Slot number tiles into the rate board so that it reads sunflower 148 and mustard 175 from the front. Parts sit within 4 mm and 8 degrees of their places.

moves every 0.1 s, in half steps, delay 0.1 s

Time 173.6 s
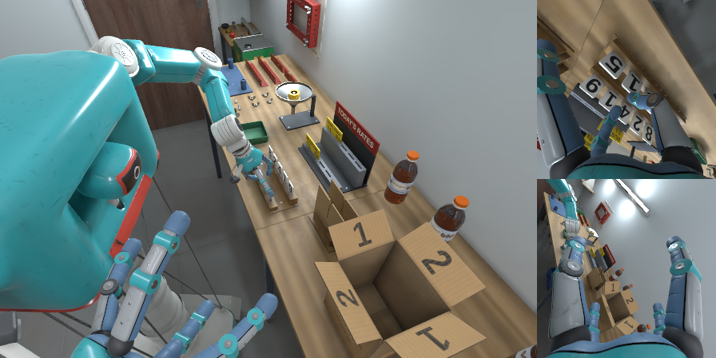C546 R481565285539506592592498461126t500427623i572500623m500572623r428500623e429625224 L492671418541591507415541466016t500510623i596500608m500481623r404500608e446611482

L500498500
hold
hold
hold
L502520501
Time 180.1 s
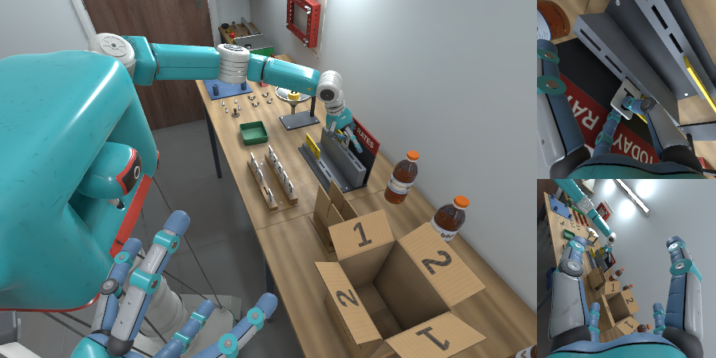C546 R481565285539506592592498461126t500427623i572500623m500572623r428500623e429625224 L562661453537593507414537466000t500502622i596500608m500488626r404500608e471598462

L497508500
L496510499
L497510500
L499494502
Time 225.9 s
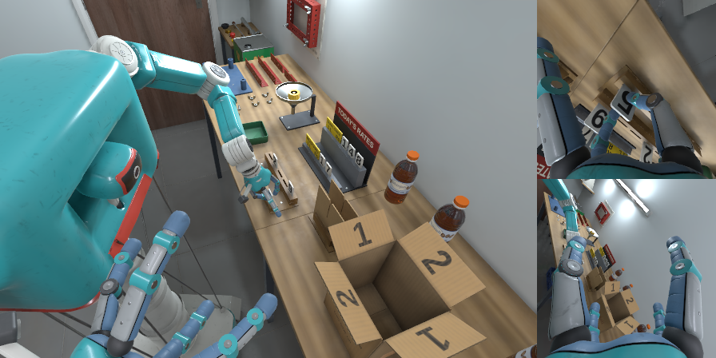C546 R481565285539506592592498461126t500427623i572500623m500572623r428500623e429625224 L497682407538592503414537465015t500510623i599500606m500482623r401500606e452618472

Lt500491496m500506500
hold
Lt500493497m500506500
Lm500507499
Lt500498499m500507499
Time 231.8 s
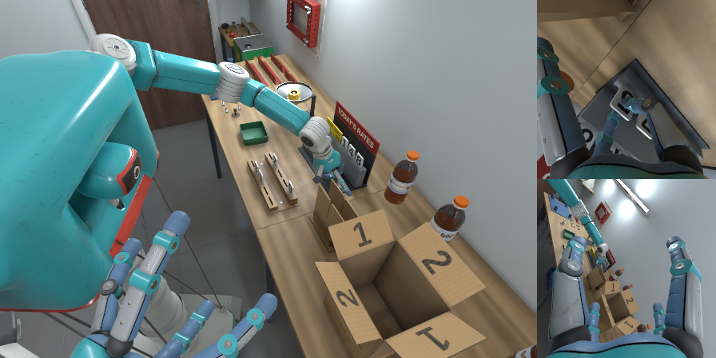C546 R481565285539506592592498461126t500427623i572500623m500572623r428500623e429625224 L551680425540591505415540465000t500501621i599500606m500489625r401500606e469610457

hold
Lt500507501m500494500
Lt500508500
Lt500508500m500494500
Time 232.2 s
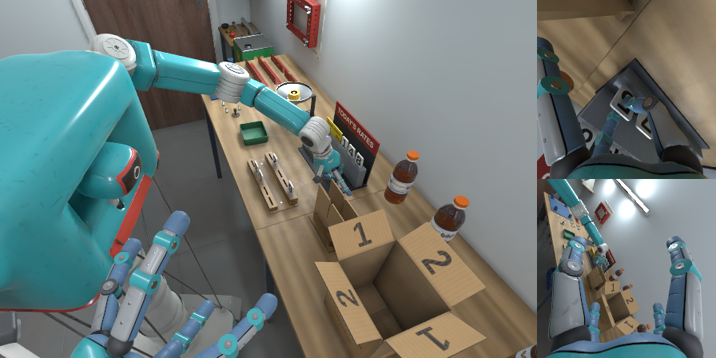C546 R481565285539506592592498461126t500427623i572500623m500572623r428500623e429625224 L551680425540591506415540465004t500504621i599500606m500487625r401500606e469610457

Lt500509499m500494500
Lt500510500m500494499
Lt500513502m500494500
Lt500515503m500494499
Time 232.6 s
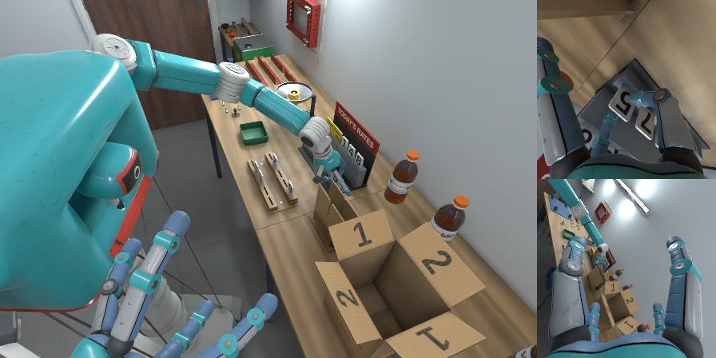C546 R481565285539506592592498461126t500427623i572500623m500572623r428500623e429625224 L551680425540591506415540465022t500516621i599500606m500480625r401500606e469610457

Lt500516502m500494499
Lt500516501m500494499
Lt500511500m500493499
Lm500492500
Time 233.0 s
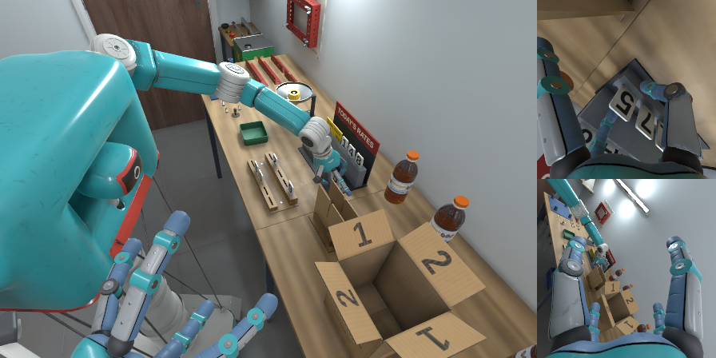C546 R481565285539506592592498461126t500427623i572500623m500572623r428500623e429625224 L551680425540591505415540465049t500536623i599500606m500473624r401500606e469610457

Lm500492500
Lm500491500
L498494499m500493500
L498472499
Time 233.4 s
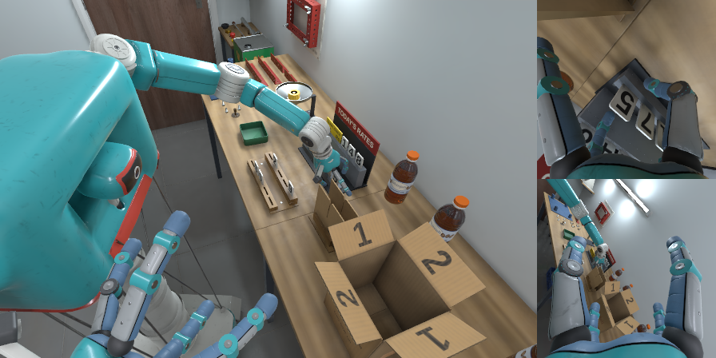C546 R481565285539506592592498461126t500427623i572500623m500572623r428500623e429625224 L551680425540591505415540465062t500539623i599500606m500464624r401500606e469610457

L497442500e499482517
L480422499
L460416498m500499500
L443422496
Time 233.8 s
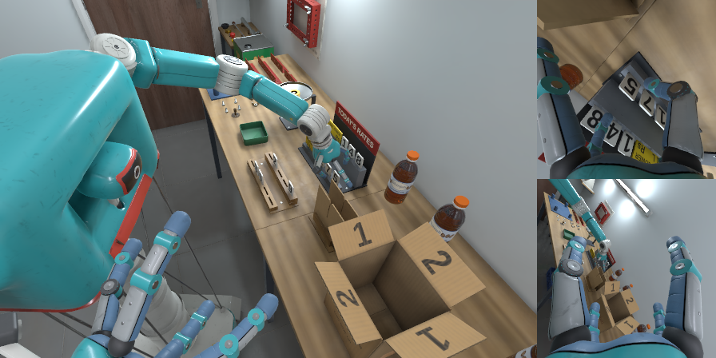C546 R481565285539506592592498461126t500427623i572500623m500572623r428500623e429625224 L548668424540591506415540465065t500539623i599500606m500461623r401500606e469607461

L427434496
L417442495
L417444495
L416446494
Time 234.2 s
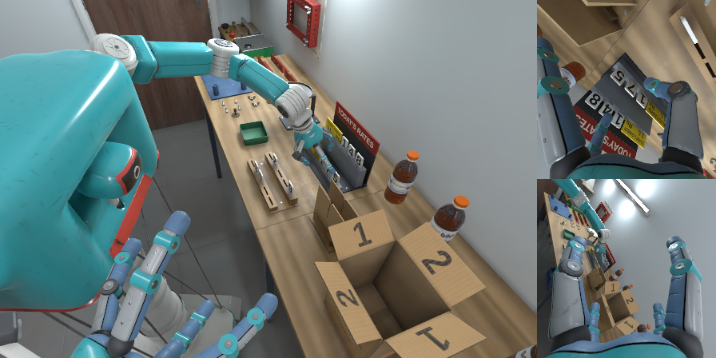C546 R481565285539506592592498461126t500427623i572500623m500572623r428500623e429625224 L532654424541591506415540465065t500539623i599500606m500461623r401500606e463600473

L416446494
L427452496
L440462496
L463476497
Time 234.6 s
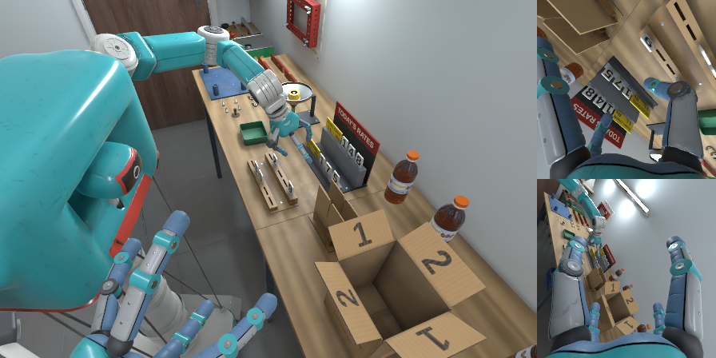C546 R481565285539506592592498461126t500427623i572500623m500572623r428500623e429625224 L516643423541591506415540465065t500539623i599500606m500461623r401500606e456593481

L486490498
hold
hold
hold
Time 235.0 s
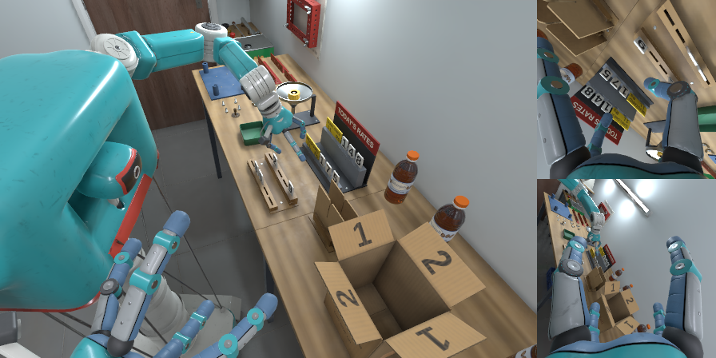C546 R481565285539506592592498461126t500427623i572500623m500572623r428500623e429625224 L512641423540591506415540465065t500539623i599500606m500461623r401500606e455592483

hold
hold
hold
hold
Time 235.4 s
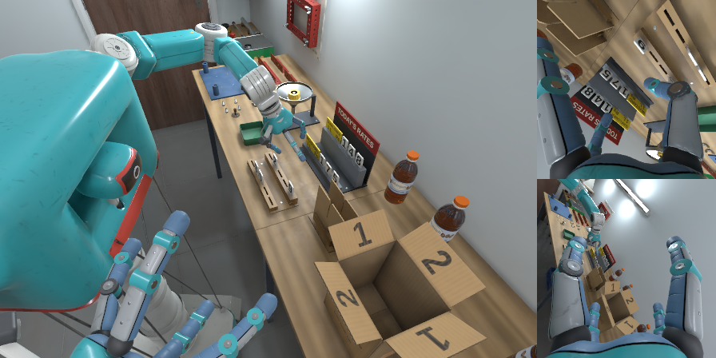C546 R481565285539506592592498461126t500427623i572500623m500572623r428500623e429625224 L512641423540591506415540465065t500539623i599500606m500461623r401500606e455592482

hold
hold
hold
hold
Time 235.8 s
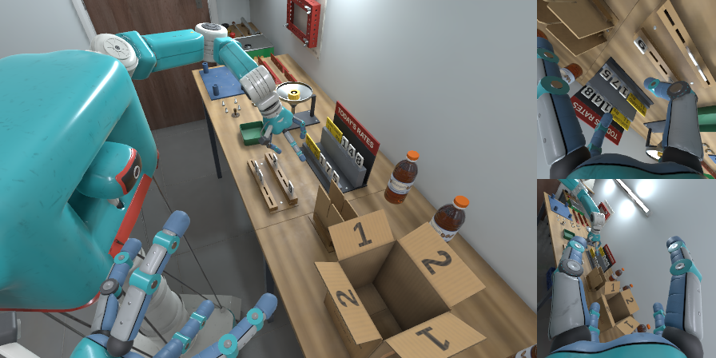C546 R481565285539506592592498461126t500427623i572500623m500572623r428500623e429625224 L513641423540591506415540465065t500539623i599500606m500461623r401500606e455592482

hold
hold
hold
hold
